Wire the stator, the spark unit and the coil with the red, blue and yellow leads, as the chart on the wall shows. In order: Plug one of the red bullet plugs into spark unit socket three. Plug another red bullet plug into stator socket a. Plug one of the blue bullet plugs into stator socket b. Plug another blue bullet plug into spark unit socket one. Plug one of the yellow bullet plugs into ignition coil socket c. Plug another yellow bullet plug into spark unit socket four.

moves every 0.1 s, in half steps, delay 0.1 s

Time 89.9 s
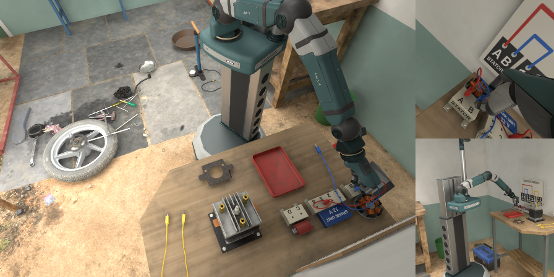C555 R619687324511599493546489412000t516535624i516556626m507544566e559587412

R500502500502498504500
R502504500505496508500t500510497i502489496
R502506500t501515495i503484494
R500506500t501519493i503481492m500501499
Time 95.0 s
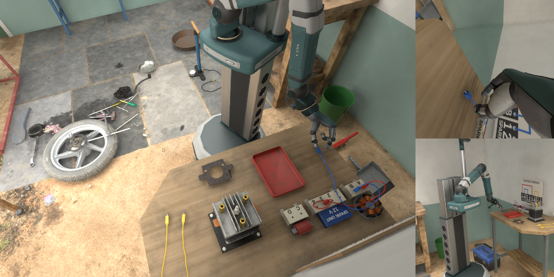C555 R603691370493569428599498488012t515528624i515566625m506544574e563567426

hold
R500500502500500500500
hold
R500502500
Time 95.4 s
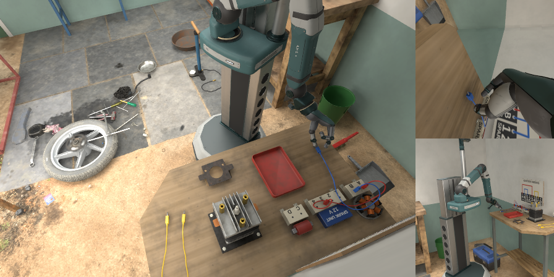C555 R603692371494567426600500491012t515528624i515566625m506544574e564568426

R500514498
R500528498
R500532498
R500526498
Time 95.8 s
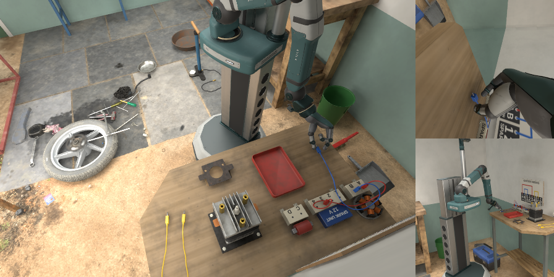C555 R603695371494567426600500491012t515528624i515566625m506544574e565571425

R498514500
hold
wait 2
Rt500504500i500496500
hold
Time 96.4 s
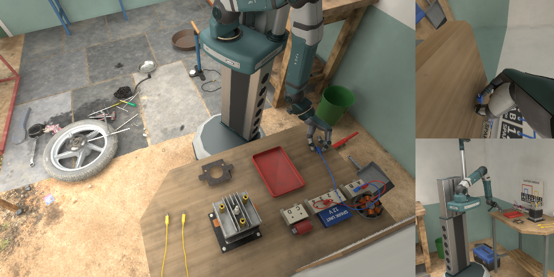C555 R603699371494567426600500491012t515528624i515566625m506544574e566574424

Rt500504500i500495500
Rt500504500i500495500
Rt501504500i501495500
Ri501495500
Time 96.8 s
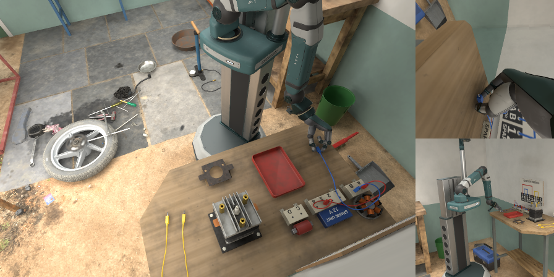C555 R603699371494567426600500491005t515532624i515562626m506544574e566574424

Rt500504500i501494500
R500502500t500504500i501494500
Rt500502499i500496498
Rm500500498
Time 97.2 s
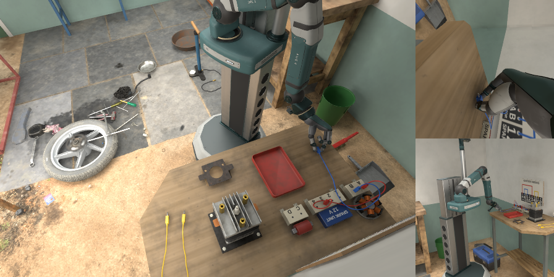C555 R603699371494567426600499491001t515535625i516559627m506544574e566574424

Rm500500497
hold
hold
R500500498516508499500
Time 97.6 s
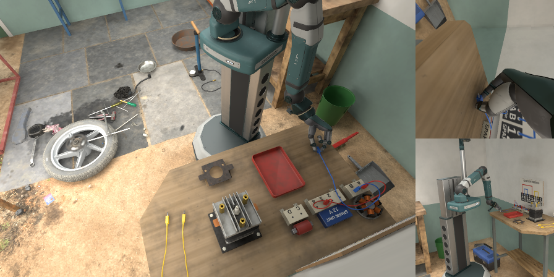C555 R603699371494567426600499491001t515535624i516559625m506544572e566575424

R500498496532518496500
R500498494538524494500
R500500494540528491500
R500500494537532490500
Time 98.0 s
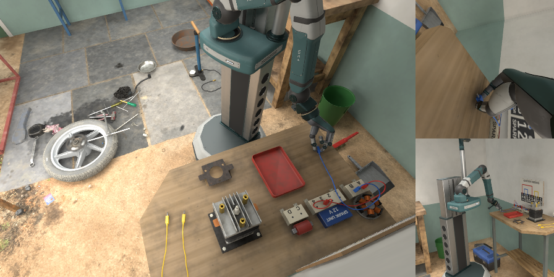C555 R603699371488580440598499480001t515535624i516559625m506544571e564570425

R500502494535534488500
R498502494533534488500
R498502494529536486500
R496504494527538484500
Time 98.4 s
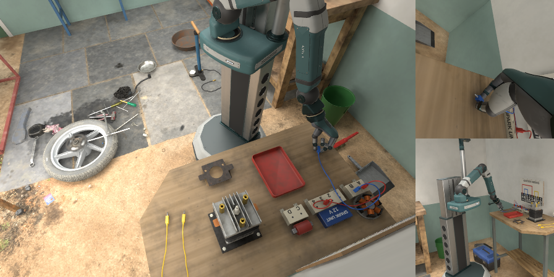C555 R604698370485593467590499456001t515535624i516558625m506544571e561568425

R496504494525538482500
R496504494523540482500
R494504494523540480500
R494504496519540479500
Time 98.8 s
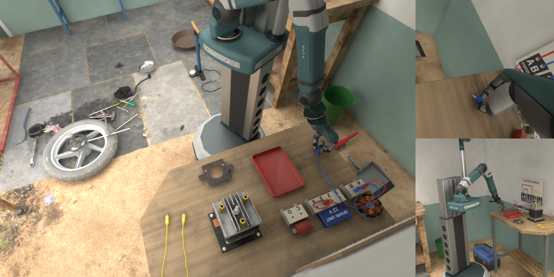C555 R604698370490599487576499435001t514534624i516558625m506544571e560567424

R494504496517540477500
R494504496517540477500t502502500i500499500m500500499
R494504498514540475500
R494504498512540473500
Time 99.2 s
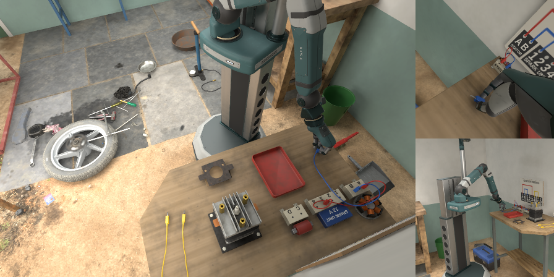C555 R603699370507600504550500413001t514534624i516558625m506544571e559568423

R492506501510540471500
R492506501508538469500
R494508502506536468500
R494508502504536466500
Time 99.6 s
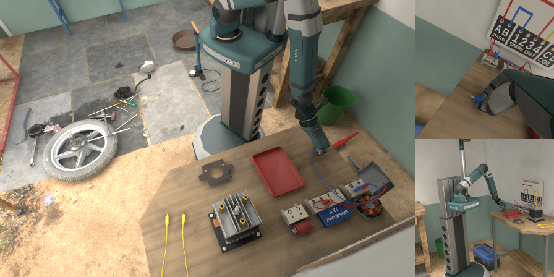C555 R602698370530595507522500402001t514535624i516559625m506544571e558568422

R494510502502534464500
R494510502499532460500
R494510504497530460500
R494510504495526460500
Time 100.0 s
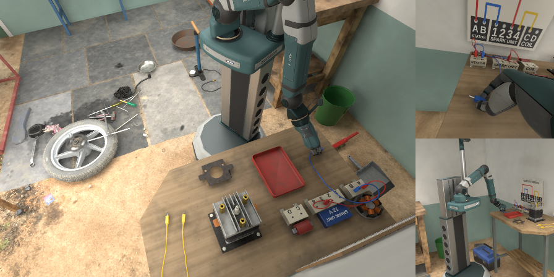C555 R602698370552585499499500400001t516536624i516559625m506544571e558572420

R496510504496520464500
R498508502497512478500
hold
hold
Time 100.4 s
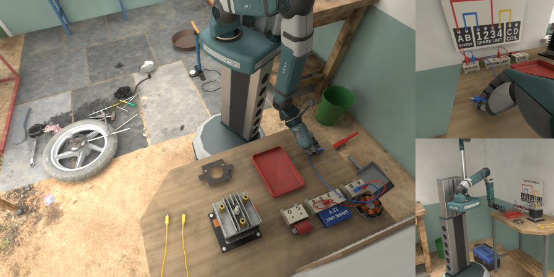C555 R602699370573567486482500402001t516535624i516558625m506544571e560579417

R500482500t499504499i500496499
R500460498498498504500t500511497i502489497m500500499
R501446490489490513500t501516494i503484494m500500497
R503446482477482523500t501510497i502490497
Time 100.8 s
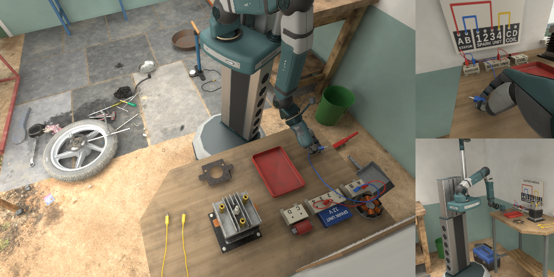C555 R602695370572568486482499402000t516536624i516558625m506544570e559575418

R504456474470476534500m500500497
R506470470466472538500m500500497
R506478470465472540500m500500497
R506480470465472542500t501511496i501489496m500500497
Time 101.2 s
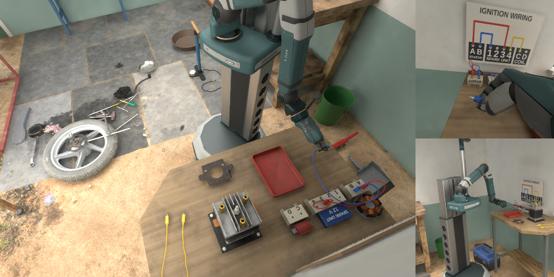C555 R602686365558580482502477403000t516536624i517557625m506544567e556568421

R506480470465472542500t501510497i501490497
R506482472465472542500t501511496i501489496m500501498
R506484472465472542500t501509497i502490497
R504486474465474542500t501511497i502489496
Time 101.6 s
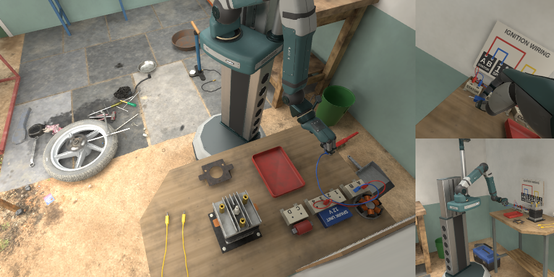C555 R603682358538588471529459414000t516536624i516557626m506544564e555566422

R504486474465474542500t501513496i502487495
R504486474463474542500t501516495i502484494
R506488472463476542500t501518493i503483493
R504490472465476544500t502520492i504481492
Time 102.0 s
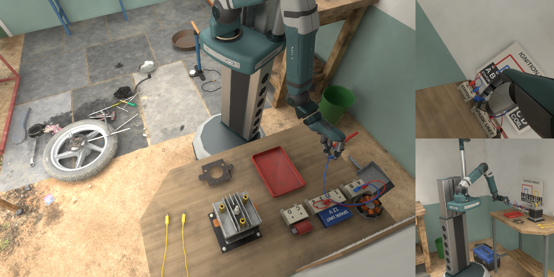C555 R603679351517586453560452435000t516536624i516557625m506545563e555566422

R504488474463476544500t502522491i504478491
R502488474463478544500i502478490
R502488472463478544500
R502492470463480542500t505519493i501480491
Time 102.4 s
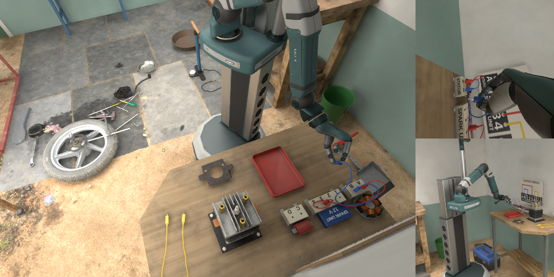C555 R604676343499570429586464464000t514537624i519557626m506545563e556567421

R505502456467484540500t506521491i501478490
R504518442472488536500
R506534433481496521500t504520492i503481492
R506542433492502507500t502522491i504479491
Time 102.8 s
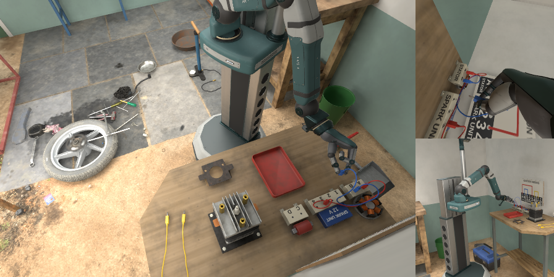C555 R604676333491548413597486482000t517537624i516556625m506545563e557573418

R505536448
R504524464500502500500
R503512484
R502504496t501515494i503485494
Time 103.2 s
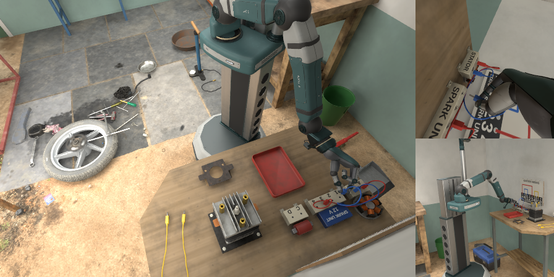C555 R605683321488545411598489481000t517537624i516557625m506545563e558585412

Rt500509497i502491497m500500499
Rt499509497
hold
hold
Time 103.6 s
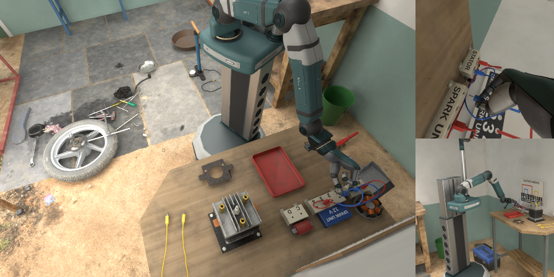C555 R605684320488545411598489481000t517536624i517557626m506545562e558586412

hold
hold
hold
R500502500502500504500
R502504500502498506500
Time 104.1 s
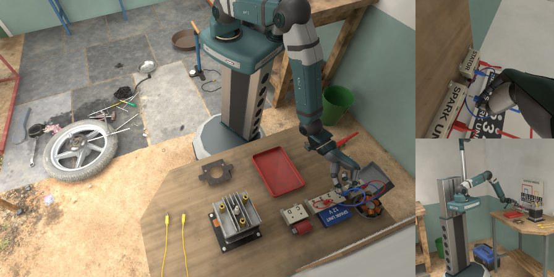C555 R605684320488545411598489481000t516536624i517557626m506545562e558586412

R502506500502498506500
R500508500
R500508500
R500508500
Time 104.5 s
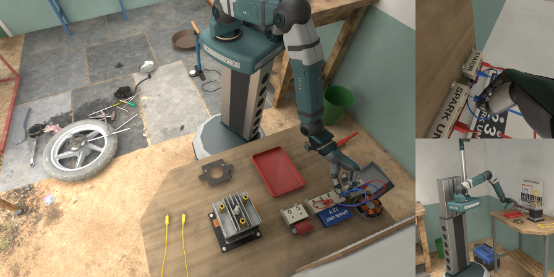C555 R606685320487546412598493482000t516536624i517557626m506545562e558586412

R500506500
R500506500
hold
hold
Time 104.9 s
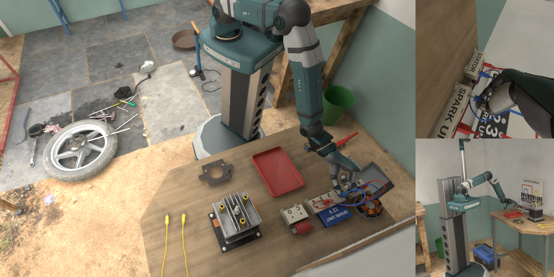C555 R606687320487546412598493482000t516536624i517557626m506545562e558588412

hold
R498502504502502498500t501508497i501492497m500500501
R498502504508502495500t500507498i500493498
R500498502522506493500
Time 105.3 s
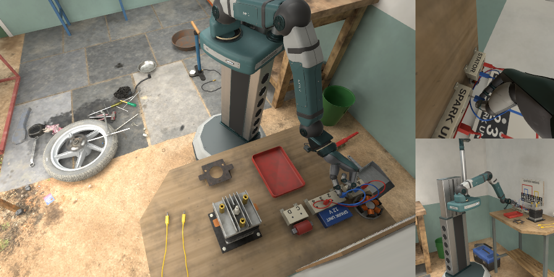C555 R606687320487546412598492482000t516536624i517557626m506545562e558588412

R500494496533512490500t500506498i500494498
R500494494541516487500t501505499m500500501
R502492494545522485500i501494498
R502492494547526481500m500500502
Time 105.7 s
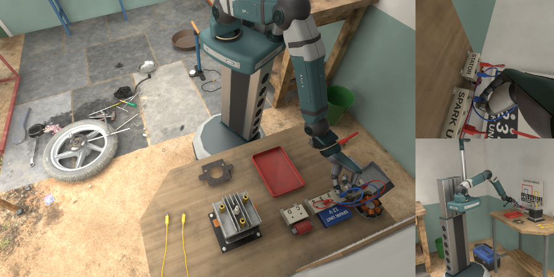C555 R605687320484566426595490471000t516536624i516558626m506545563e557584413

R501494492547532479500
R501494492545536477500t500505498i501495498
R499496492540540473500
R497498492534542472500i501494498
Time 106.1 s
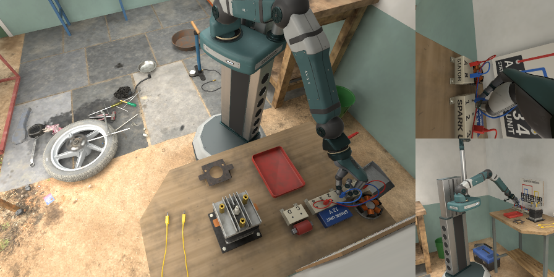C555 R606687320483589458584491447001t516536624i516558625m506545565e556583412

R498498494530542472500t500505499m500499501
R498500496524538474500
R498500496517532477500
R498500498509518485500
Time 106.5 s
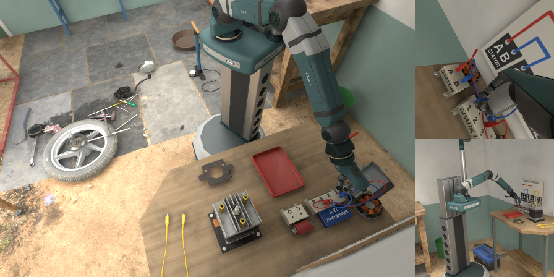C555 R606687319494599484561491422000t515535624i516557625m507544565e554585411

R500500500504506496500
R500500500
hold
R500500500498498500500t501507498i501493498
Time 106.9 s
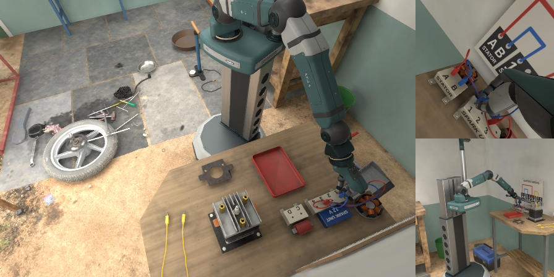C555 R606687319499599489554491416000t514535624i516557625m507544566e554585410

R504502504496490506500t502511496i502488496
R506502506495482512500t502515495i502485495m500501499
R504504504497486510500m500501498
R502506502
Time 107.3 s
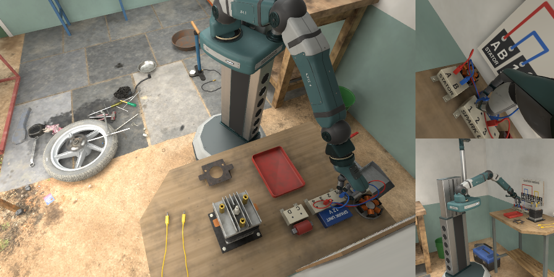C555 R606687320495599486560492420000t514536624i516557625m507544565e554585411

R500510502t503516495i503484494m500500498
R500514502t503519493i503480492
R500514504t503522491i504477490
R498516504500500500500t504525489i505475488
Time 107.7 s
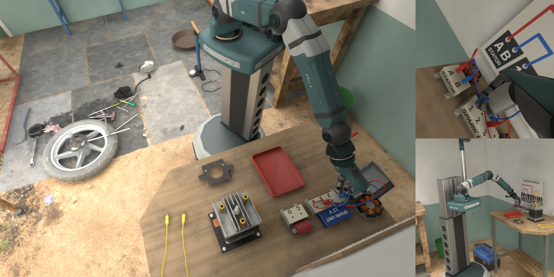C555 R606688320493599485562492422000t514536624i516556625m507545563e555586410

R498518504t505528488i506472486
R498520504t506530486i506469483
hold
Rt506531486
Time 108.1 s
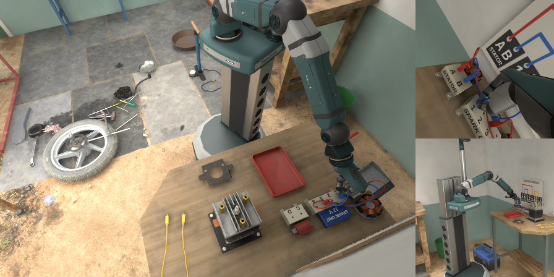C555 R606690320494599484562492422000t513537624i516556625m507545563e555587410

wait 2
R498506502
R500500500t506529487i506470485
R500496500
R500494500
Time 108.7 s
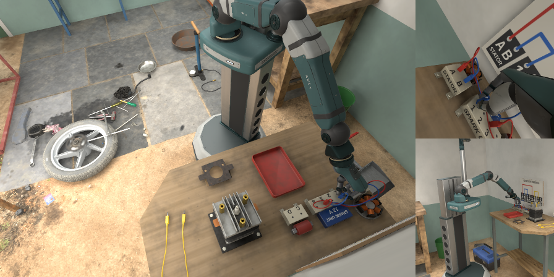C555 R606689320493599485562492422000t513537624i516556625m507545563e555587410

R500494500t505523491i505477489
R500494500i505476489
Rt505526489i505474487
Rt506529487i506471486
Rt505529487i505472486
R500498500t505521492i504480491m500500502
R500500500t503506497i501495497m500499507
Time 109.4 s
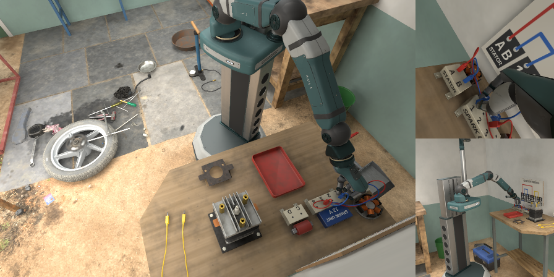C555 R606689320493599485562492422000t513536624i517555626m507545563e555586410

Rt502496500i499506500
Rt502494500i499508500m500499509
R500498502i499508500m499500507
Ri499505500m499500507
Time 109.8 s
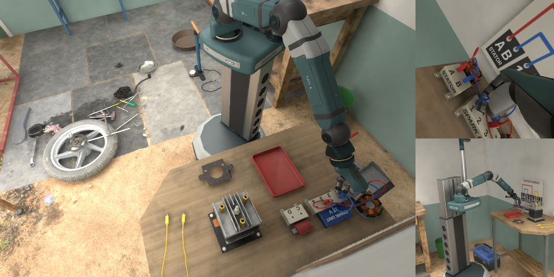C555 R606689319494599485562492422005t515532624i515561625m507543571e555587410

Rt500499500i500501500
Rm500501503
hold
Rt500501500m500501501
hold
Rm500500499
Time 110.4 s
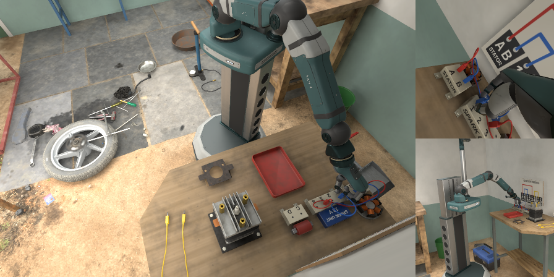C555 R606689320494599485562492422008t515530624i515563625m506544577e555586410

R502494504t500497500i500503500
R513476509500498500500m500500499
R521454519500496500500m500500499
R522432531500496500500
R499432540500500498500
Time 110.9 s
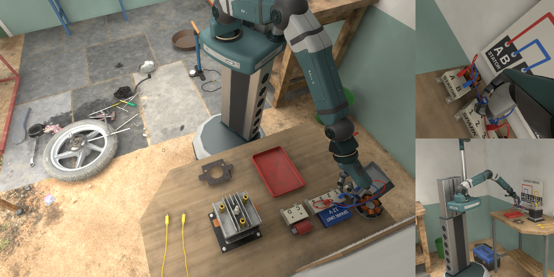C555 R609684322494599485563492423012t515528624i516566625m506544575e555582412

R451456551501512492500
R411486556503524486500
R393504555505530484500
R389512551505532484500
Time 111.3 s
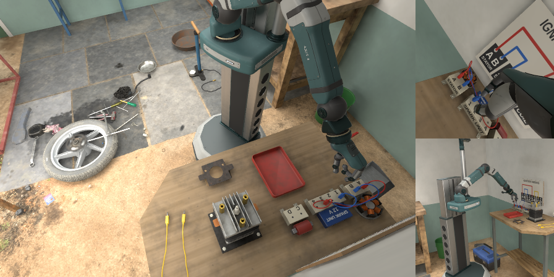C555 R603674331498599485558489420012t515527624i516566625m506544575e550566419

R387514545503534484500
R382514538503536482500
R378514530503538482500
R375516520503540480500
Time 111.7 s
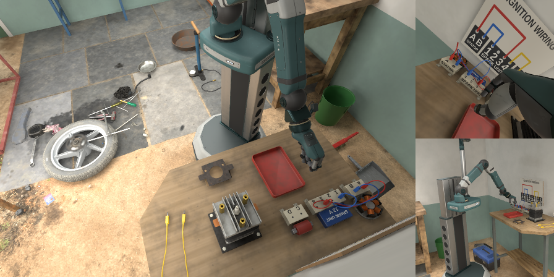C555 R579676342508599487535485408012t515527624i516566625m506544575e540557422

R374516510501542480500
R374516502499544480500
R373516496499544480500
R373516492499544480500
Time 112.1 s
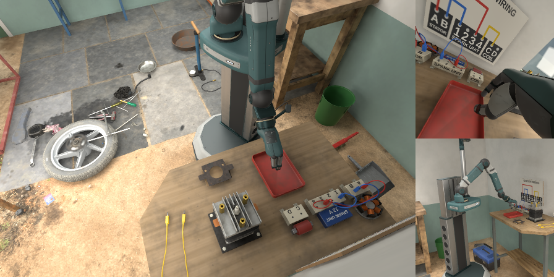C555 R550680345520596483498483402012t515527624i516566625m506544575e529555420

R373516488497544480500
R371516490495544480500
R373516490493544480500
R373516488493542480500
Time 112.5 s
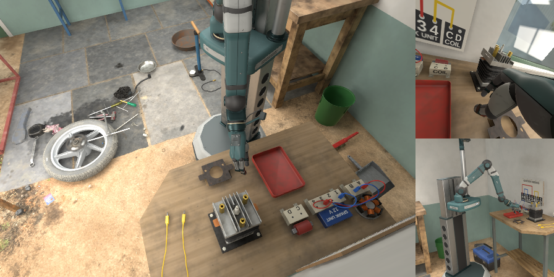C555 R524683343528592472463484409012t515527624i516566625m506544575e516558416

R375518482493542480500
R376518476491540481500
R380516468489538481500
R383516457489536481500
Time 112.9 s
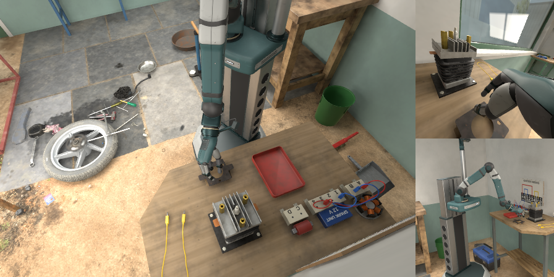C555 R498686338531585458434487426012t515527624i516566625m506544575e503564413

R386516449489532483500
R390514443489530485500
R394514437489528485500
R402514436489524485500
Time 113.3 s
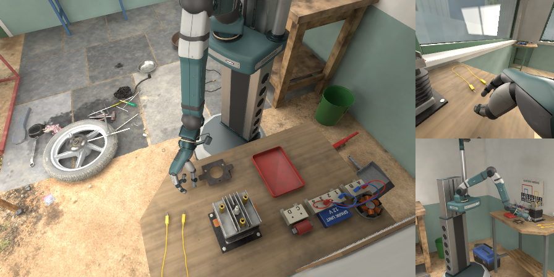C555 R474689327530576443416493446012t515527624i516566625m506544575e492573410

R414512441489520487500
R429508452491516491500
R448506465493512492500
R465504478496508496500
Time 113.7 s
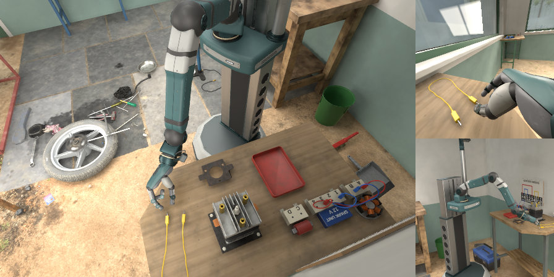C555 R456692314528569433408499460012t515527624i516566625m506544575e485585407

R483502491
hold
hold
R498500500
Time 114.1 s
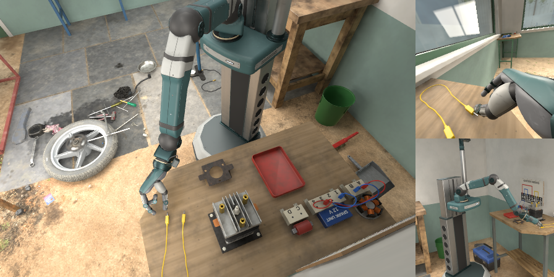C555 R452692311528567431407500463012t515527624i516566625m506544575e483588407

R500500498
R507504492500498500500
R517512481500496500500
R523518477500496500500
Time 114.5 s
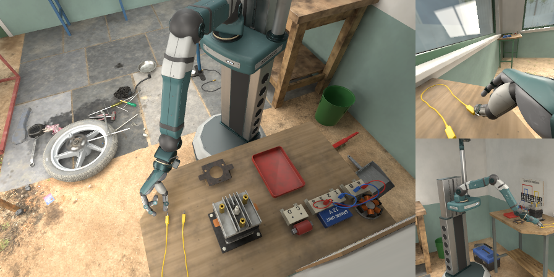C555 R452693309528567431407500462012t515527624i516566625m506544575e484588407

R522522475500496500500
R517522481
R509524491500498500500
R504516498
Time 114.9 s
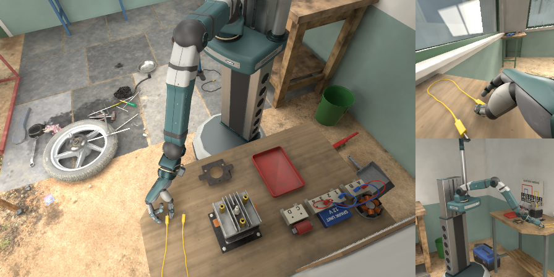C555 R457697305530567432409500460012t515527624i516566625m506544575e486594404

R500506500
hold
hold
Rt499505500i500496500
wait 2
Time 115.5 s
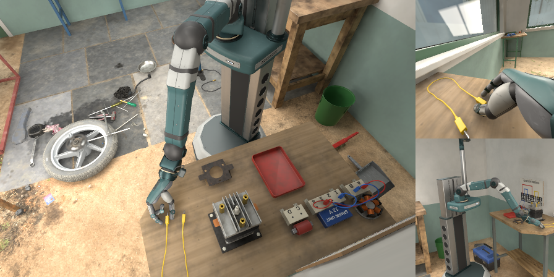C555 R457699305530567432409500459012t516528624i516566625m506544575e486596404

Rt499504500i500495500
Rt499504500i500495500
Rt499504500i500495500
Rt499505500i500494500
